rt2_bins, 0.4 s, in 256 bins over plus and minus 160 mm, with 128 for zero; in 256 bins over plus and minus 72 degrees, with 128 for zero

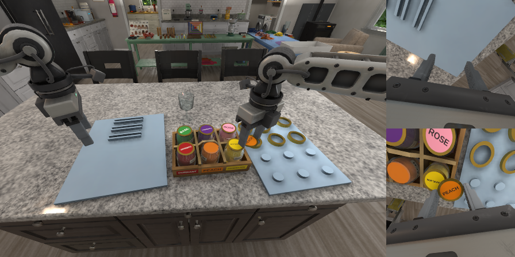R 450 -106 114, 0 0 -100, 63 -78 0, 52. L 363 341 154, 0 0 -100, -76 -65 0, 62. Base. Head 9 42. Camera 123 13 426, 74 12 -67, 15 -99 0

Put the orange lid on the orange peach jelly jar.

0 115 196 130 128 128 142 149 128 128 128 128 128 128 110 128 128 128 128 128
